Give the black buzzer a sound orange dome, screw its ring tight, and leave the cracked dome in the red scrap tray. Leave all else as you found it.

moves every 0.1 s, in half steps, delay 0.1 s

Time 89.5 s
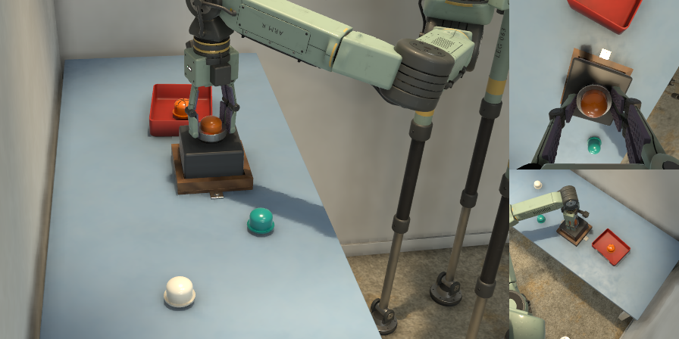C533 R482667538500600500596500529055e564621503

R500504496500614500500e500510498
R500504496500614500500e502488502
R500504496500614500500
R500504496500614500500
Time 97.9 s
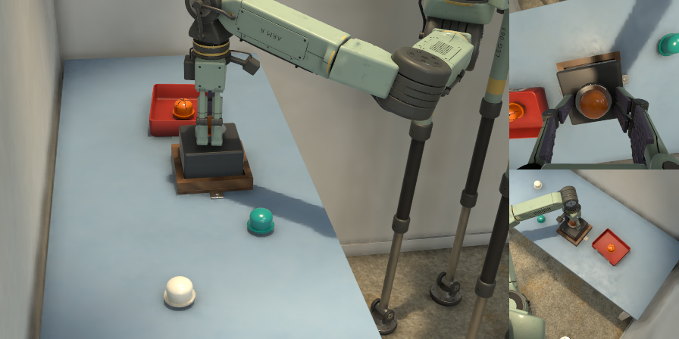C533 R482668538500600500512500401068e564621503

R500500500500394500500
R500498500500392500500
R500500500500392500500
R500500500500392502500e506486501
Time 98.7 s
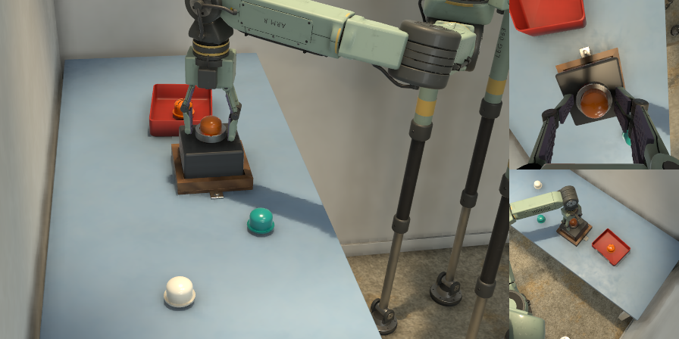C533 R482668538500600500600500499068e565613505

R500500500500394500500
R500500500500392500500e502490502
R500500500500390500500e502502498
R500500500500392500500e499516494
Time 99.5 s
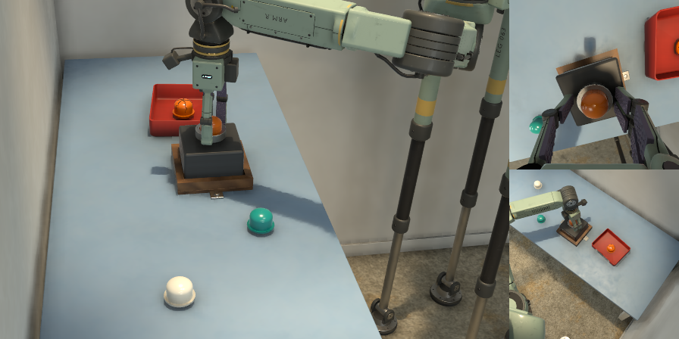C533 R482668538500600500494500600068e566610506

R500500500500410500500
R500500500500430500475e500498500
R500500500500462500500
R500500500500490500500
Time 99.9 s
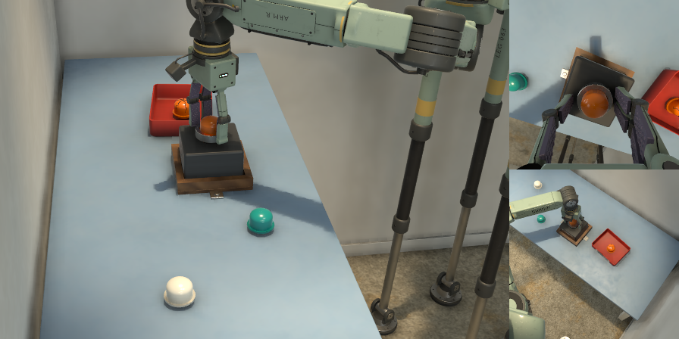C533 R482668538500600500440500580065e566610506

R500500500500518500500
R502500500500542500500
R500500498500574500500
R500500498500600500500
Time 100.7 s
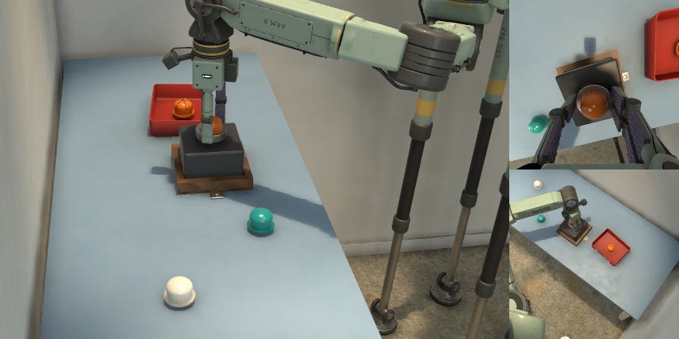C533 R482668538500600500533500594055e565617504

R502502498500612500500
R502502498500614500500
R502502498500616500500
R502502496500614500500
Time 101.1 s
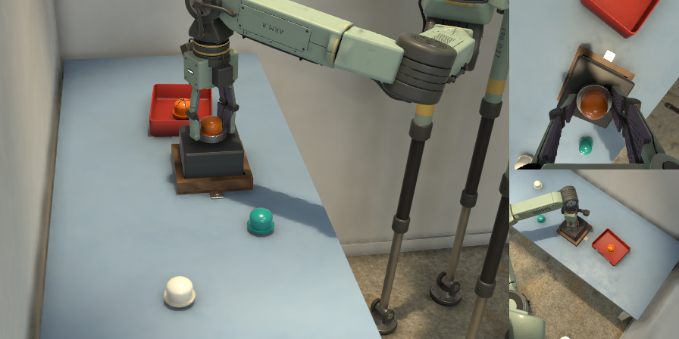C533 R482668538500600500591500542055e564621503

R500502496500614500500e500500500
R500502496500610500500
R500502496500598500500
R500502496498584500500
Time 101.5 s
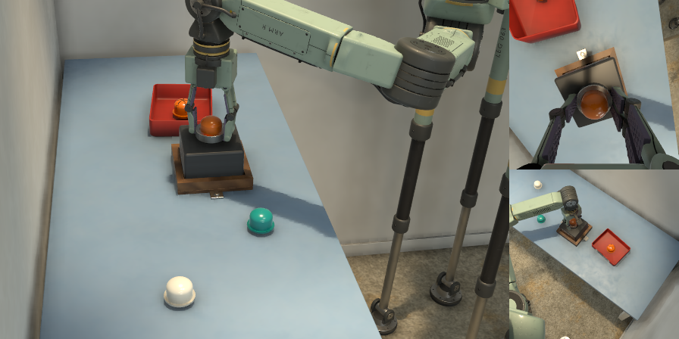C533 R482668538500600500593500464055e564623503

R500502496498572500500
R500502496500564500500
R498502496500558500500e504494500
R497502494498554502500e506472503
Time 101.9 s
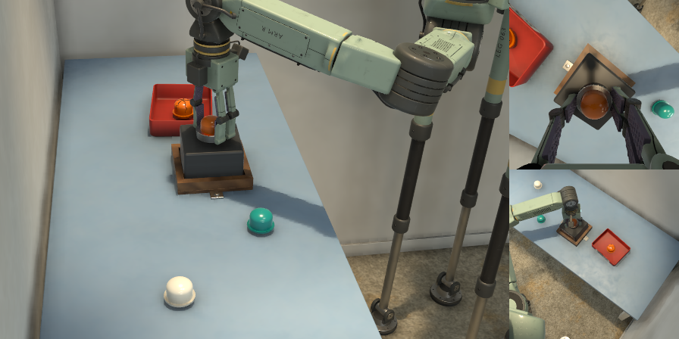C533 R482668538501600501567500426056e563624503

R498504496498550502500
R500502498498540500500
R500502496500536500500
R500502496500530500500
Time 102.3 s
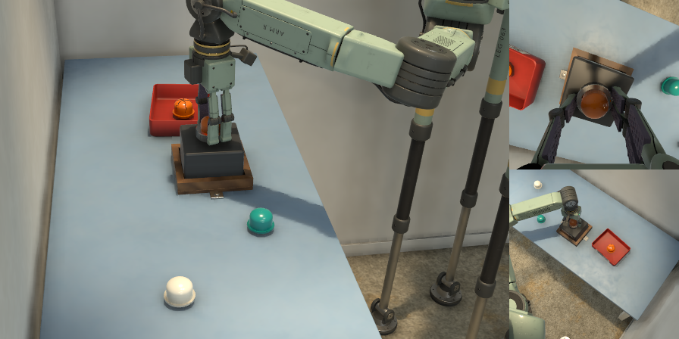C533 R482668538500600500543500410055e564622503

R498502496498520500500
hold
hold
R497502494498506502519
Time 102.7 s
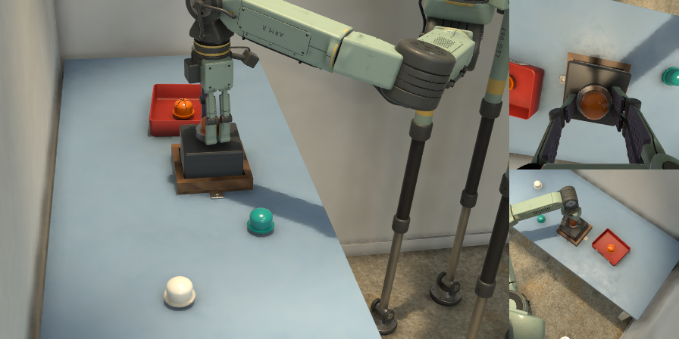C533 R482668538501600501535500406055e564622503

hold
hold
hold
hold
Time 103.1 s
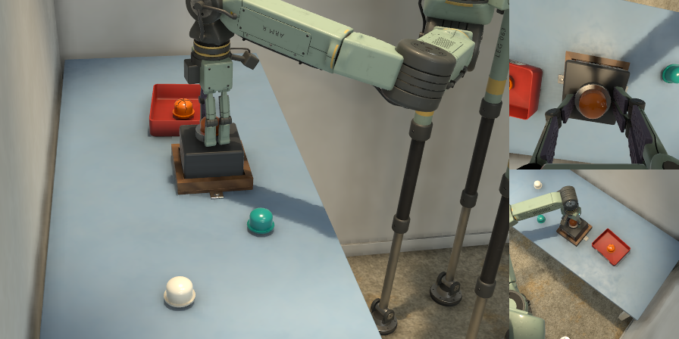C533 R482668537500600500533500406070e564622503

hold
R500498502
R500484502
R500468500500500500516
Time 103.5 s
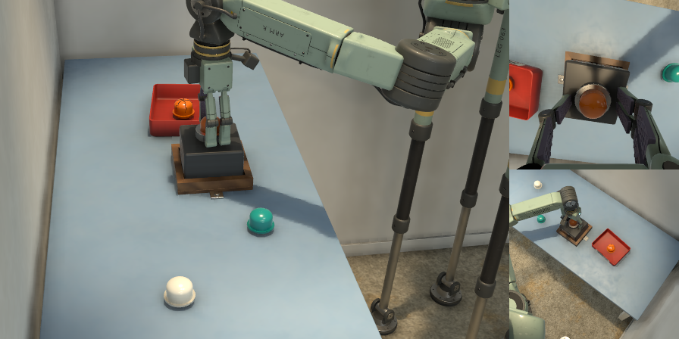C533 R482667538500600500533500405074e564622503

R500450500497500508500
R502438502494500517500
R515430506489500525500
R527428511487500532500
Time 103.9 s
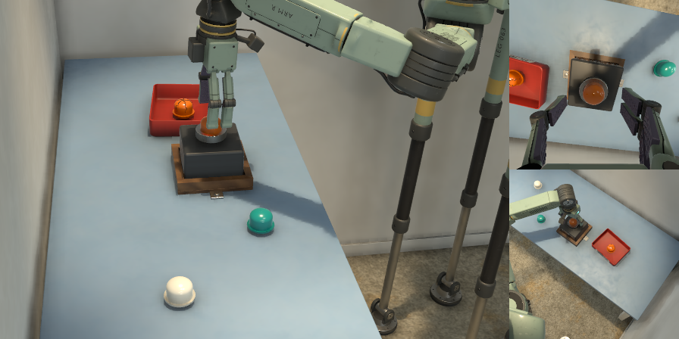C533 R483655538489599496533499405090e569616503

R538430516487500534500
R544436517487500532500
R544444517487500532500
R542452516487500534500
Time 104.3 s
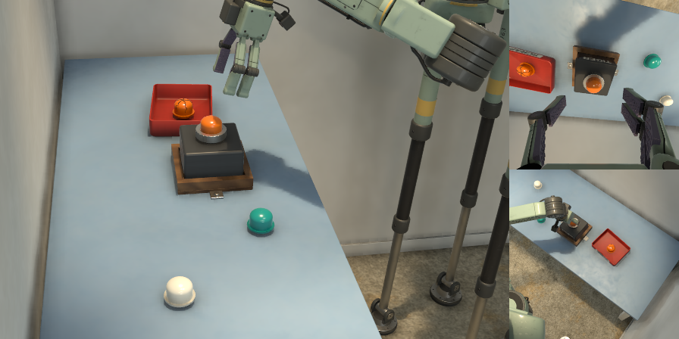C533 R491641542466593486533498406090e584610500

R531462511489500529500
R523472510492500521500
R513486507495500511500
hold
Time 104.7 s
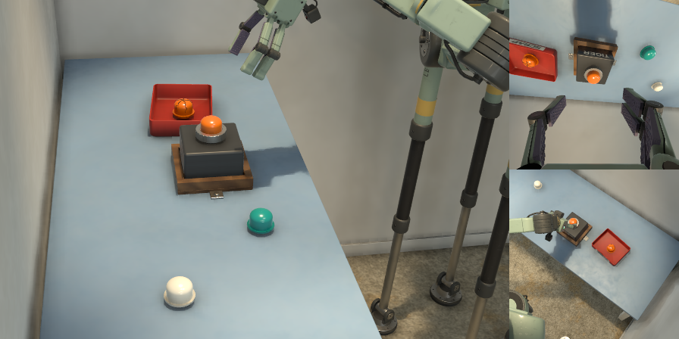C533 R497635544451585480533497406090e593610499

R500500500
hold
hold
hold
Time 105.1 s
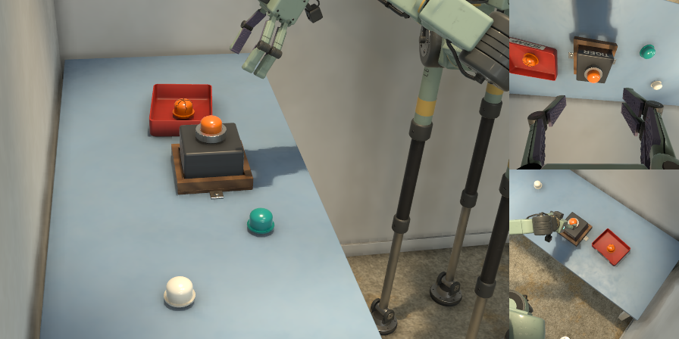C533 R497635544451585480533497406090e593610499

hold
hold
hold
hold
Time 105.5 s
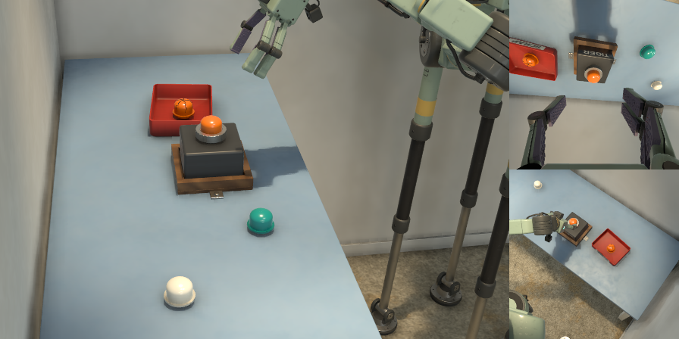C533 R497635544451585480533497406090e593610499

hold
hold
hold
hold
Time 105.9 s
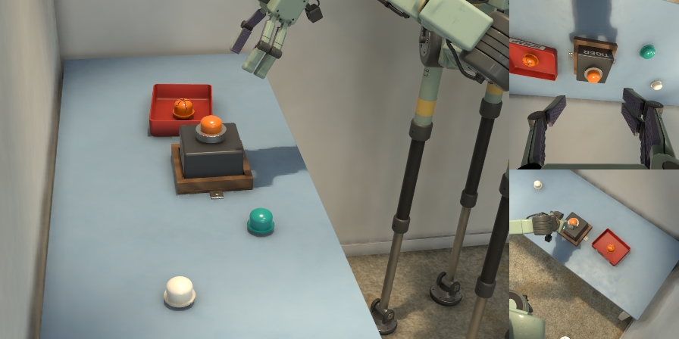C533 R497635544451585480533497406090e593610499

done
